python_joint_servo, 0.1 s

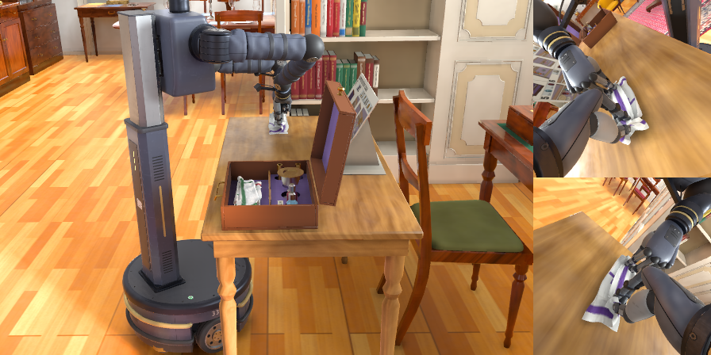R joints 87 18 -123 96 48 -26 51, 490 38 43, 0 0 -100, 54 84 0, 0, tips 16 32 124, 24 48 125, 6 47 125, -10 43 56, -22 41 51. L joints 54 22 -56 58 90 -91 -96, 544 129 42, 0 0 -100, 54 84 0, 1, tips 15 -34 125, 23 -49 125, 7 -51 126, -10 -43 56, -22 -42 51. Torso joints 697. Base. Camera -794 -1852 742, 50 78 -39, 84 -55 -2
right.servo_j([1.516, 0.312, -2.144, 1.680, 0.837, -0.462, 0.894])
right.gripper.move(0.000)
right.move_thumb(0.016, 0.032, 0.124)
right.move_index(0.024, 0.048, 0.125)
right.move_middle(0.006, 0.047, 0.125)
right.move_ring(-0.010, 0.043, 0.056)
right.move_little(-0.022, 0.041, 0.051)
left.servo_j([0.948, 0.388, -0.972, 1.019, 1.562, -1.591, -1.684])
left.gripper.move(0.001)
left.move_thumb(0.015, -0.034, 0.125)
left.move_index(0.023, -0.049, 0.125)
left.move_middle(0.007, -0.051, 0.126)
left.move_ring(-0.010, -0.043, 0.056)
left.move_little(-0.022, -0.042, 0.051)
torso.move(0.697)
base.move(0.000, 0.000, 0.000)

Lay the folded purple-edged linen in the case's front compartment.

right.servo_j([1.488, 0.312, -2.138, 1.667, 0.811, -0.462, 0.898])
right.gripper.move(0.001)
right.move_thumb(0.016, 0.044, 0.121)
right.move_index(0.022, 0.042, 0.123)
right.move_middle(0.006, 0.042, 0.123)
right.move_little(-0.021, 0.041, 0.051)
left.servo_j([0.939, 0.378, -0.975, 0.993, 1.554, -1.579, -1.706])
left.gripper.move(0.000)
left.move_thumb(0.016, -0.047, 0.121)
left.move_index(0.022, -0.043, 0.123)
left.move_middle(0.005, -0.046, 0.123)
left.move_little(-0.021, -0.041, 0.051)
